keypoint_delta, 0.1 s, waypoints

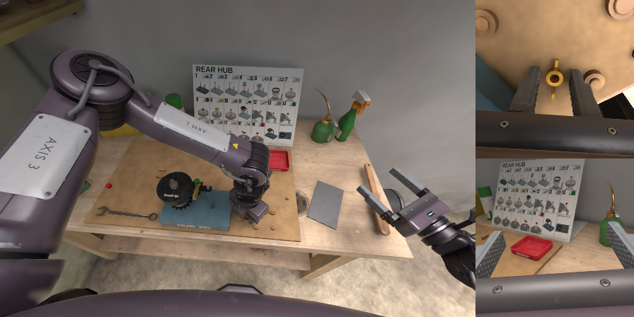R 357 408 257, -44 0 90, 90 0 44, 110. L 28 596 245, 0 100 0, 72 0 -70, 32. Base. Camera 622, 0 78 63, 100 0 0

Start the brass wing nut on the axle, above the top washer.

R501500500 L500500500484501515516501485 B500500500
